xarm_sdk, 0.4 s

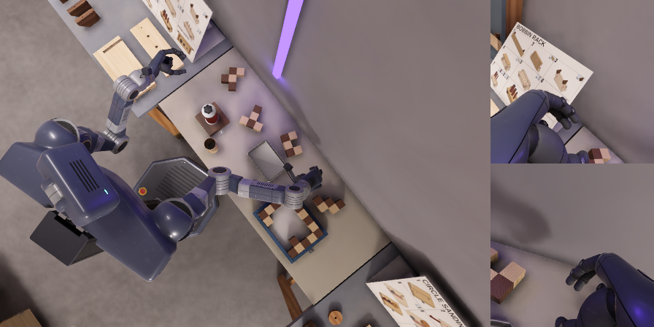R 475 -500 95, 9 17 -98, 85 -53 -1, 46, tips 15 17 124, 24 77 125, 6 77 125, -10 40 66, -21 39 59. L 531 131 262, 53 -63 -57, -77 -64 0, 39, tips 15 -20 124, 24 -74 126, 6 -73 125, -10 -40 66, -21 -39 59. Base. Camera 264 -341 1457, 8 5 -100, 57 -82 0
right.set_servo_cartesian([475.1, -500.4, 95.3, -179.2, -11.2, 57.8])
right.set_gripper_position(404)
right.move_thumb(14.8, 16.5, 124.4)
right.move_index(23.7, 77.4, 125.5)
right.move_middle(5.9, 76.9, 125.1)
right.move_ring(-9.7, 40.3, 66.1)
right.move_little(-21.3, 38.7, 59.1)
left.set_servo_cartesian([531.2, 130.6, 262.0, 179.6, -55.1, -49.6])
left.set_gripper_position(346)
left.move_thumb(15.2, -19.7, 124.4)
left.move_index(24.0, -74.2, 125.8)
left.move_middle(6.0, -73.4, 125.3)
left.move_ring(-9.7, -40.2, 65.6)
left.move_little(-21.3, -39.4, 59.3)
base.move(0.0, 0.0, 0.0)

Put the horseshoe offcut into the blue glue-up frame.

right.set_servo_cartesian([502.4, -475.7, 95.4, -179.4, -7.6, 85.5])
right.set_gripper_position(400)
right.move_thumb(14.9, 16.4, 124.4)
right.move_ring(-9.7, 40.1, 66.0)
right.move_little(-20.7, 38.9, 58.9)
left.set_servo_cartesian([531.2, 130.8, 262.0, 179.5, -55.1, -49.6])
left.set_gripper_position(349)
left.move_thumb(14.9, -19.3, 124.4)
left.move_middle(6.0, -72.8, 125.3)
left.move_ring(-9.7, -40.2, 65.2)
left.move_little(-20.8, -39.5, 58.5)
base.move(-0.1, 0.0, 0.0)
